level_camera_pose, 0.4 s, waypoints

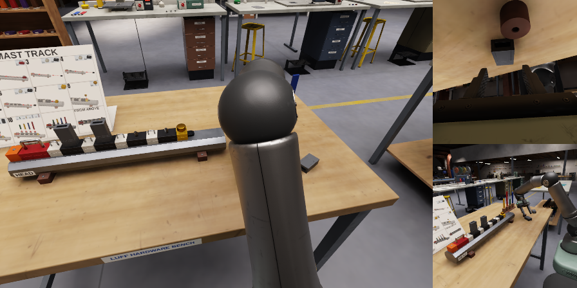R 92 425 413, -26 71 -66, 93 0 -37, 58. Base. Head -10 41. Camera 1330, 0 66 76, 100 0 0
R523606353474571434593500463058 B500500500 E500500

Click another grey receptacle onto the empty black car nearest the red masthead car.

R523615353474571434593499463058
